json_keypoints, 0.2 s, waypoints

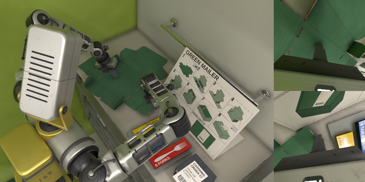R 498 -43 32, 18 -8 -98, -32 -95 1, 0. L 487 266 16, 29 -23 -93, 45 -82 35, 0. Base. Camera -44 -507 1036, 42 47 -78, 74 -67 0
{"right": {"points": [475.4, -34.1, 149.7, 500.8, -34.0, 32.0, 494.3, -52.9, 32.3]}, "left": {"points": [452.2, 293.4, 127.9, 491.8, 257.6, 20.0, 482.7, 274.0, 13.0]}, "base": [0.0, 0.0, 0.000]}

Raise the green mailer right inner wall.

{"right": {"points": [474.1, -24.2, 168.0, 499.3, -20.9, 50.3, 492.9, -39.8, 50.1]}, "left": {"points": [452.7, 293.2, 122.4, 492.0, 256.9, 14.4, 482.7, 273.7, 7.3]}}
